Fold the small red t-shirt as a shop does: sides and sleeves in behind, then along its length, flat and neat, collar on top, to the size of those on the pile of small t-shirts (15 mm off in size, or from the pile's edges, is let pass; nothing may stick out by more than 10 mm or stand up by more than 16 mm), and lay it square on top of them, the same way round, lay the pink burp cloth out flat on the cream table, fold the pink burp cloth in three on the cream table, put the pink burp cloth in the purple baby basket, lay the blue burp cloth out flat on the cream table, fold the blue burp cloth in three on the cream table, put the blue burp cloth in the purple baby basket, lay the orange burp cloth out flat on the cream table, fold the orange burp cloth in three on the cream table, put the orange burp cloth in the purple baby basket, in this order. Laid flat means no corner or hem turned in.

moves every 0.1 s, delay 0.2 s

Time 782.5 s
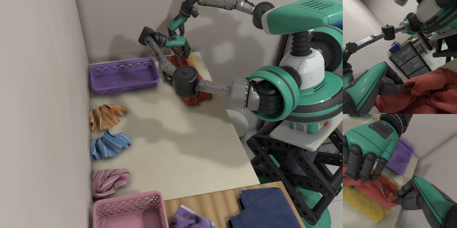C544 R510718606521598504404521480000t514544624i522551626m504550626r487547621l472549610e602672584 L517719572542590512414544475000t511461625i517450625m504448628r487453622l472451610e515691493

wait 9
R504499502500500502500e514494516 L505499501500500503500
R510498502499500505500e529483531 L511499502499500506500
R515497503499500507500 L516499503498500508500e497492493
R517499502499500507500 L516500502497500509500
R516499501499500507500 L517500502497500510500
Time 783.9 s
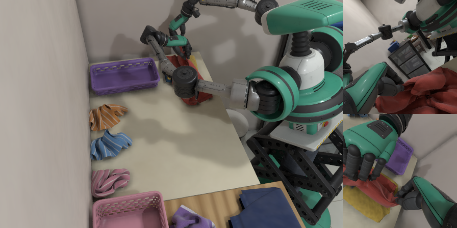C544 R512718607517598504404518480000t514544624i522551626m504550626r487547621l472549610e607669590 L519719572538592511412540475000t511461625i517450625m504448628r487453622l472451610e514691491

R517501502498500507500 L517502502497500510500
R518502503498500509500 L517502503498500510500
R519503504498500510500 L518503504498500509500
R519506503498500510500 L519506504498500508500
R518508503498500511500 L518509503498500508500
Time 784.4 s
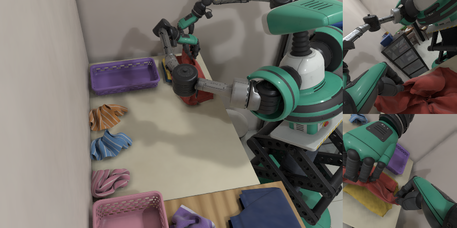C544 R520719608504600502402504479000t514543624i522551626m504550626r487547621l472549610e625662603 L527720574521598506406522473000t511461625i517450625m504448628r487453622l472451610e514687489

R518511503497500511500 L517511503498500508500e501494501
R518512504497500511500 L516511503498500508500
R516511504498500509500 L515510503499500506500
R514511503499500508500 L514510502499500504500
R512511502499500506500 L512510501499500502500
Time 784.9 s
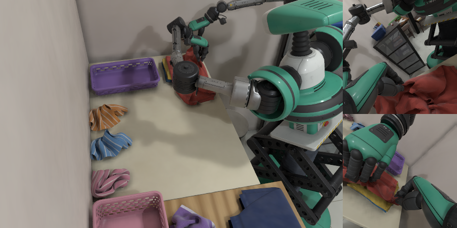C544 R529724609484599497404483479000t514543624i522551626m504550625r487547621l472549610e642664612 L536725576506600502404506473000t511461625i517450625m504448628r487453622l472451610e514684490

R512510502499500505500 L511510502500500502500
R511509503499500505500 L510509502
R509508502499501504500 L509508501500500501500
R505505501
R502501500499500501500 L502501500
